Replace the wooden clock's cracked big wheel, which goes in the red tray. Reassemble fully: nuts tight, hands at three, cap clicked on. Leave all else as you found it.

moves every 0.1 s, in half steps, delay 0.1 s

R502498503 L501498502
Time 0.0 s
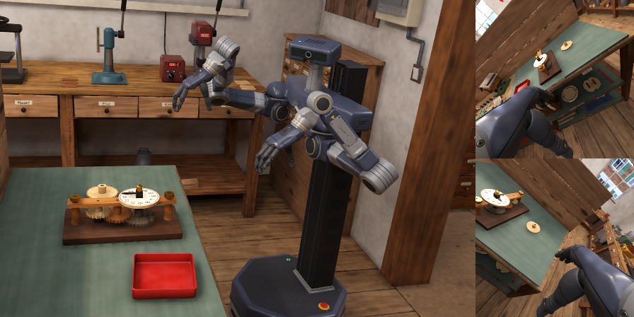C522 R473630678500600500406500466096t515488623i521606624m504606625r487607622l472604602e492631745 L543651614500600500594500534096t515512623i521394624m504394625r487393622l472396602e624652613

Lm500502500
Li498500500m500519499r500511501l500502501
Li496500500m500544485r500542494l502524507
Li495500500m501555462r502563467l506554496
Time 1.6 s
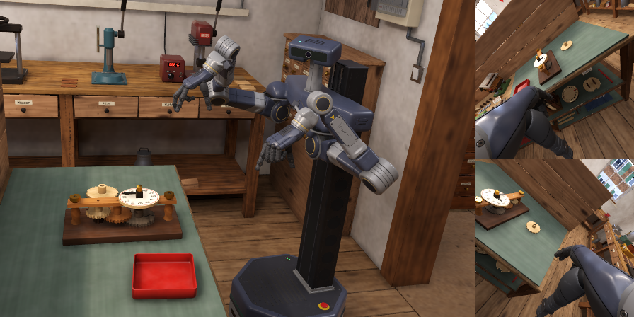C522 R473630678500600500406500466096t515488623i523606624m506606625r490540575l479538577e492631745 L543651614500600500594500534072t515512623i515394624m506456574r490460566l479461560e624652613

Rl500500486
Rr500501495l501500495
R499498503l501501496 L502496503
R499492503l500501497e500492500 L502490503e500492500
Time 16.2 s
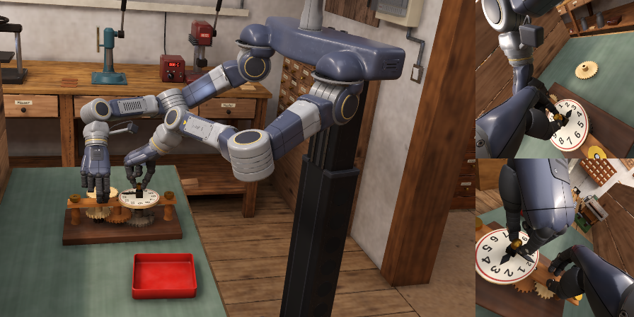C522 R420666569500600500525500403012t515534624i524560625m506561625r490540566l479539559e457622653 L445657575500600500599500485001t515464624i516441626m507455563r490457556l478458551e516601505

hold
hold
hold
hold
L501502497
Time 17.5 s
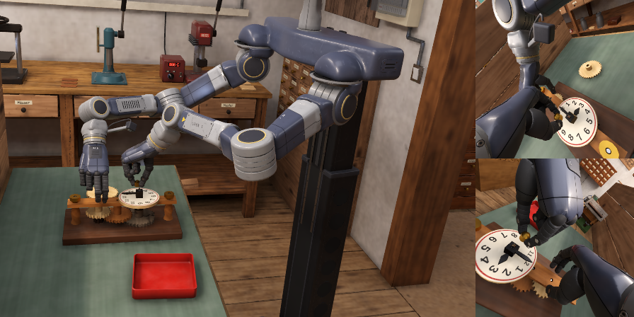C522 R419662568500600500525500403034t512522624i523573625m506569625r490540566l479539559e457621653 L444653565500600500598500482000t513463623i522442626m507455563r490457556l478458551e521598500

R506486499 L503506400500512500500t506486495
R503480501i500496500 L502530410500510500500t506486495i503516494
R508468503 L499558427500508500500t503486496i502515495
R537464511t500501500e500498522 L500580455i503514495e521536498
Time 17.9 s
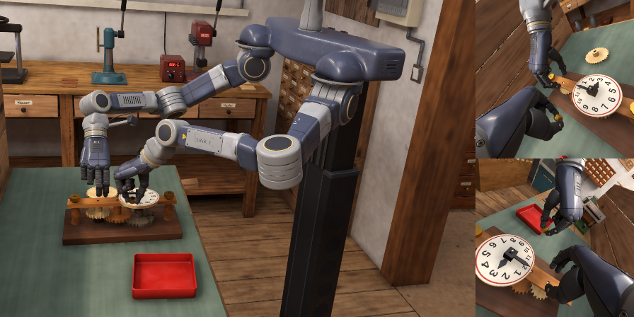C522 R421658568500600500525500403030t515524624i523569625m506569625r490540566l479539559e456620654 L444660546500600500597500474003t518466624i516441626m507455563r490457556l478458551e532600493

R568468520 L501594479i502514495e507540510
R590480524 L502596495t500487496e500548518
R595492524 L504592503i502514495e497548521
R577500519 L504570503
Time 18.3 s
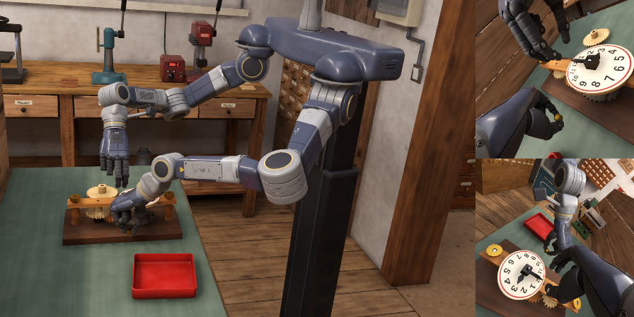C522 R438653573500600500525500403029t515525624i523569625m506569625r490540566l479539559e460625663 L444680543501600500596500474003t517466625i516441626m507455563r490457556l478458551e534610496

R551500512 L503546501t500487496
R525500505 L502528499
L500520500500502500500t500490497i502510497
Lt500497499i500503499
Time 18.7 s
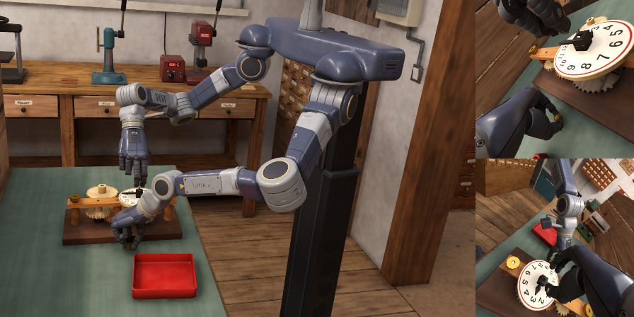C522 R444653574500600500525500403029t515525624i523569625m506569625r490540566l479539559e463628665 L443687543500600500596500473003t517467625i516442625m507455563r490457556l478458551e533613498

L503506501500502500500t501500500i500498500
R500500500 Lt500501500i499497500
L503504501t501503500i500496500
L504494500t500504500i499495500
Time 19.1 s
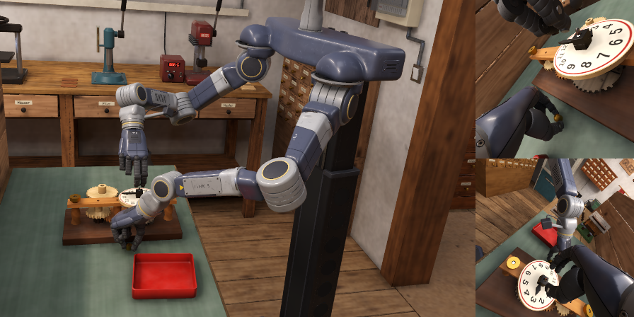C522 R444653574500600500525500403029t515525624i523569625m506569625r490540566l479539559e463628665 L443687543500600500596500472005t516468625i516440625m507455563r490457556l478458551e533613498

L504480500t499507500i499492500m500501505r500502504l500502504
L503454501t499504500m500501504l500501503
L503438501t499502500i500498500m500501507r500502507l501502506e495466487
L504446503t499500500r500501504l501500503
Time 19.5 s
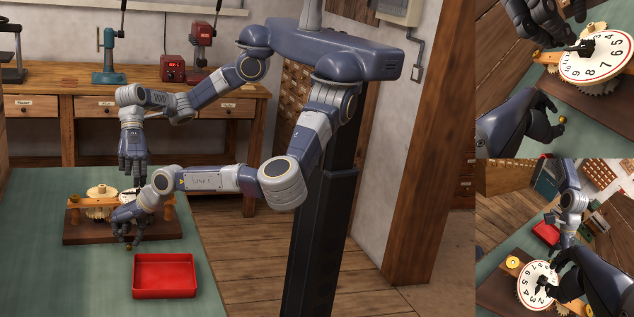C522 R444653574500600500525500403029t515525624i523569625m506569625r490540566l479539559e463627665 L443679543500600500596500472014t516473625i515432625m507456568r490459560l478460555e534609496

L502464504m500499504r500500504l500500503
L501482502i500501500m499499503r500500502l500500502
Lr500500502
Lm500500502r500500502
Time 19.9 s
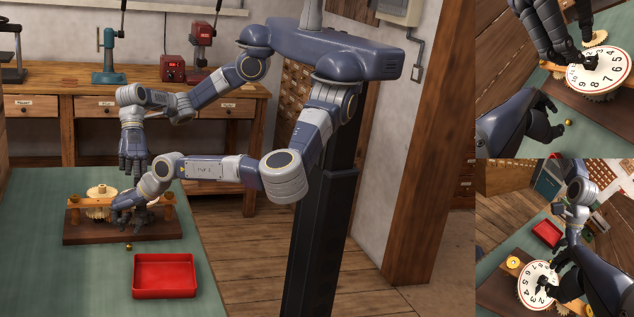C522 R444653574500600500525500403029t515525624i523569625m506569625r490540566l479539559e463627665 L443675543500600500596500472014t515473625i515433625m506456572r490459565l478460558e534607495

Ll501500501
Lm500500502r500501501
hold
R504498503 L504498503
L504496503
hold
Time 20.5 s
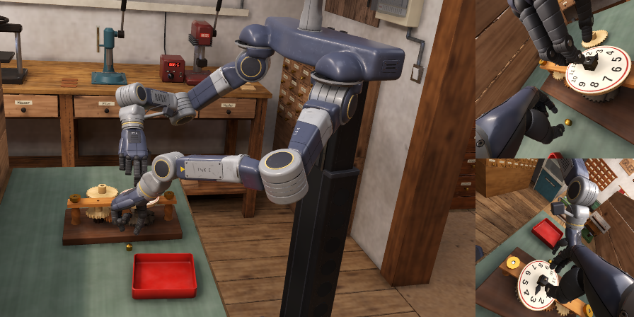C522 R444653574500600500525500403029t515525624i523569625m506569625r490540566l479539559e463627665 L444674543500600500596500472014t515473625i515433625m506456574r490460566l479460559e534607495

L503498501
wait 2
Lt500501500i500499501
Lt500509501i501489502m499500511
Lt500523502i501477502m499490532
Lt500533500i504470499m499461547
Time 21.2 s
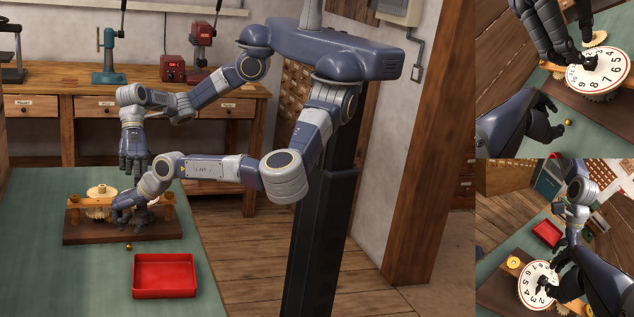C522 R444653574500600500525500403029t515525624i523569625m506569625r490540566l479539559e463627665 L444674543500600500596500472022t515478625i516426627m506457581r490460566l479460559e534607495

Lt500529497i507473497m501441537
Lt500517496m501455517
Li504493498m501472502
hold
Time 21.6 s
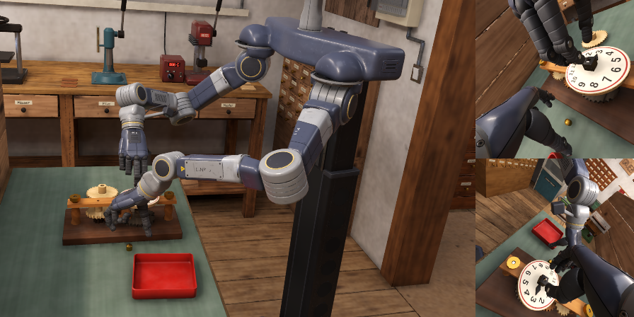C522 R444653574500600500525500403029t515525624i523569625m506569625r490540566l479539559e463627665 L444674543500600500596500472096t515510624i522396625m506402626r490460566l479460559e534607495

hold
R505508502500502500500 Lt500490502i501505501m500506500
R506516504 Lt500483502i500513501m500512500
R504524504 Lt500484501i500511500m500512500
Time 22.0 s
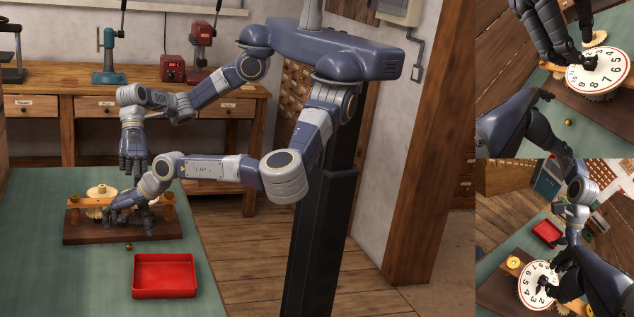C522 R445654574500600500524500403029t515525624i523569625m506569625r490540566l479539559e464629666 L444674543500600500596500472093t515507624i524400626m506398625r490460566l479460559e534607495

R503530501t500504500i500496500m500496500 Lt500489500i500506499m500512500
R503528501t500505500i500495500m500495500 Lt500490500i500507499m500512500
R503520501t500505500i500495500m500495500 Lt500487500i500511500m500512500
R501510502t500505500i500495500m500495500 Lt500488500i500511500m500512500
